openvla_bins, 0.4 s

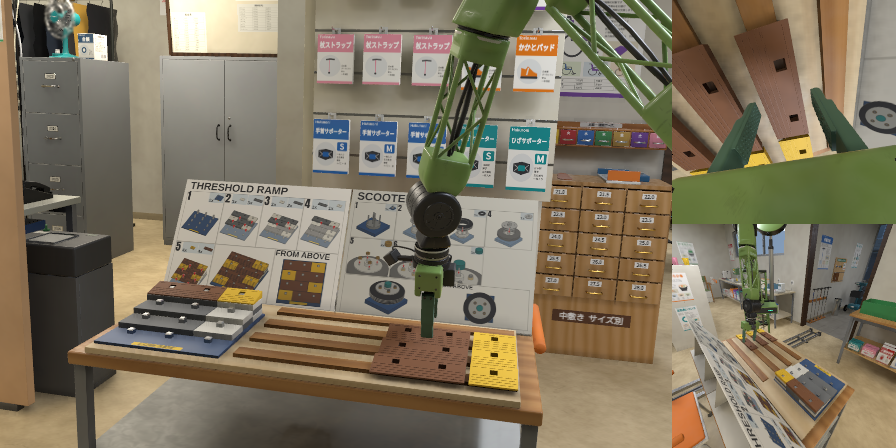R 180 193 1300, 2 92 38, 23 -38 90, 66. Base. Camera 478, 3 -98 -19

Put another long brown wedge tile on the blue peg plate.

128 132 129 128 128 128 163 128 128 128
